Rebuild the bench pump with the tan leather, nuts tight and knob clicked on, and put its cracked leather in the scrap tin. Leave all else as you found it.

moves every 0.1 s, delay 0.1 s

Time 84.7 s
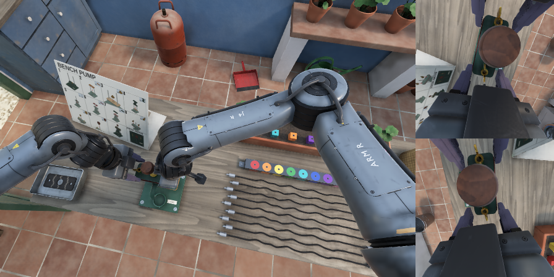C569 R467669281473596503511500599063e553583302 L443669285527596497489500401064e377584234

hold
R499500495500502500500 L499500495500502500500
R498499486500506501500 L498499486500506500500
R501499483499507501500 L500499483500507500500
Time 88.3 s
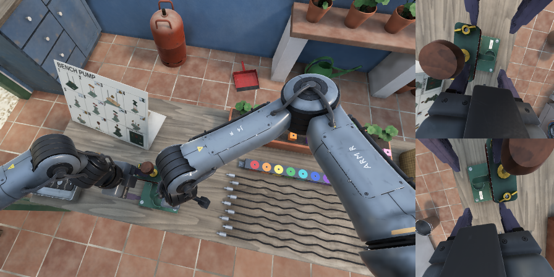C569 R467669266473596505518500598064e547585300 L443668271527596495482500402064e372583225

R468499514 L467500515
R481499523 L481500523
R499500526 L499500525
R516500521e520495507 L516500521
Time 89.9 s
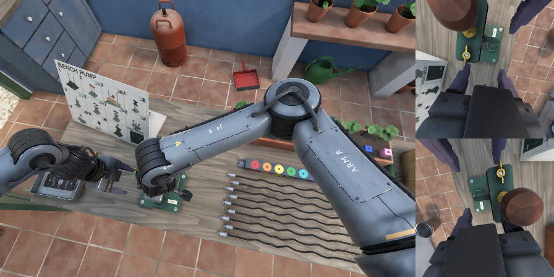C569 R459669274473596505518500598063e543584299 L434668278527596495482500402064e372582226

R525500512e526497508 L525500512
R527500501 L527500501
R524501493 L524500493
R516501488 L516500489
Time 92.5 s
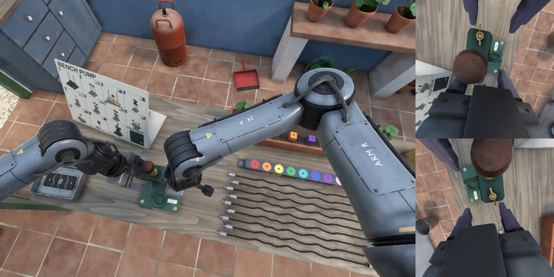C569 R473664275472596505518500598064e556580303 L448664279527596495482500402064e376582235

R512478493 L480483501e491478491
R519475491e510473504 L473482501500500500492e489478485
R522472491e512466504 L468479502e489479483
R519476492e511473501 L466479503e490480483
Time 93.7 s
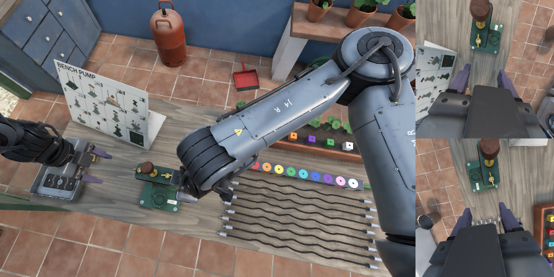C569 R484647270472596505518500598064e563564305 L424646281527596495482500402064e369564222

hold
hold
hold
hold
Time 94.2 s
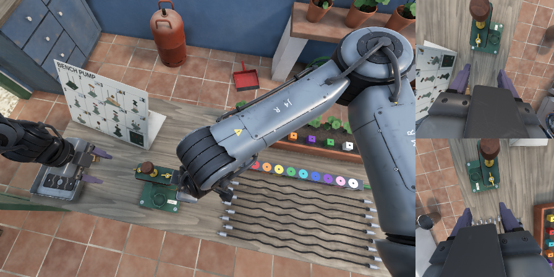C569 R484647270472596505518500598064e563564305 L424646281527596495482500402064e369564223

done
